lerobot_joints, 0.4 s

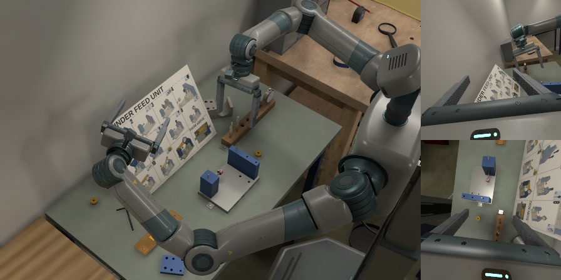R joints 93 27 -82 106 -77 85 0, 536 -16 192, -11 25 -96, 98 -16 -15, 128. L joints 59 40 -9 79 -67 87 -57, 698 287 392, 24 -96 -17, -95 -20 -22, 128. Torso joints 734. Camera 72 1131 1487, 28 -59 -76, -88 -48 4
{"right_j1.pos": 92.9, "right_j2.pos": 26.7, "right_j3.pos": -82.0, "right_j4.pos": 106.0, "right_j5.pos": -76.6, "right_j6.pos": 85.1, "right_j7.pos": 0.3, "right_grip.pos": 100, "left_j1.pos": 58.8, "left_j2.pos": 39.6, "left_j3.pos": -9.1, "left_j4.pos": 78.8, "left_j5.pos": -66.5, "left_j6.pos": 87.3, "left_j7.pos": -57.5, "left_grip.pos": 100, "t1.pos": 733.6}

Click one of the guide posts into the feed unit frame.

{"right_j1.pos": 98.8, "right_j2.pos": 24.2, "right_j3.pos": -91.5, "right_j4.pos": 104.9, "right_j5.pos": -79.4, "right_j6.pos": 86.0, "right_j7.pos": 0.3, "right_grip.pos": 100, "left_j1.pos": 58.7, "left_j2.pos": 39.6, "left_j3.pos": -9.1, "left_j4.pos": 78.8, "left_j5.pos": -66.5, "left_j6.pos": 87.3, "left_j7.pos": -57.5, "left_grip.pos": 100, "t1.pos": 734.3}
